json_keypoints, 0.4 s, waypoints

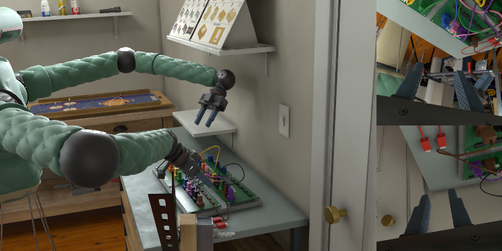R 696 -324 171, 66 0 -75, -1 100 0, 29. L 805 4 275, -62 -32 -72, 46 -89 0, 49. Base. Camera 261 -1561 745, 28 92 -28, 95 -31 -5
{"right": {"points": [617.0, -324.9, 261.3, 696.6, -348.7, 171.3, 696.0, -299.9, 171.1]}, "left": {"points": [879.4, 43.0, 361.7, 821.3, -26.1, 275.5, 789.4, 34.8, 275.5]}, "base": [0.0, 0.0, 0.000]}

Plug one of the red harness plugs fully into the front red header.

{"right": {"points": [623.1, -340.6, 131.1, 707.3, -364.9, 45.5, 707.1, -316.1, 45.4]}, "left": {"points": [879.3, 44.9, 361.7, 821.2, -24.2, 275.4, 789.4, 36.7, 275.5]}}
